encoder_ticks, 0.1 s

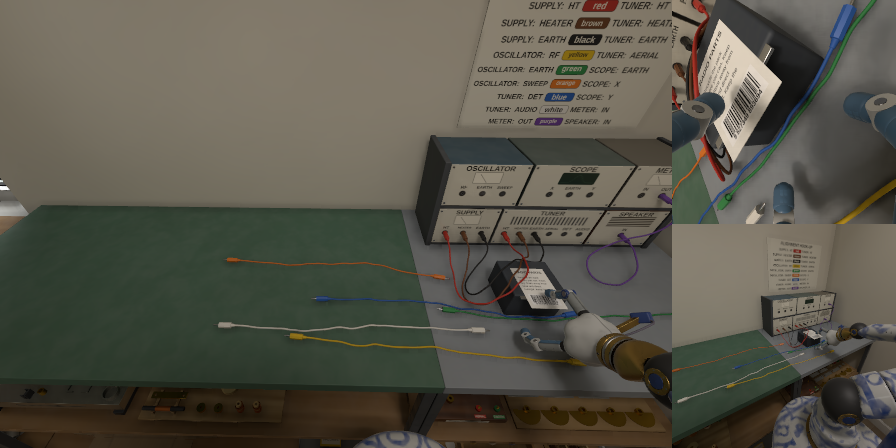R joints 130 60 90 132 115 -19 -3, 404 -295 59, 78 -1 -62, -62 0 -78, 95, tips 0 -55 147, 48 28 147, -48 27 147. Torso joints 385. Base. Head 1 39. Camera 26 153 620, 78 2 -63, 2 -100 0
3528,2735,3070,3552,3358,1830,2011,95,0,-55,147,48,28,147,-48,27,147,385,0,0,2048,2061,2491

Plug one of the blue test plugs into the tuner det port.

3487,2713,3051,3533,3350,1848,2039,96,0,-56,147,49,28,147,-48,28,147,384,0,0,2048,2061,2492
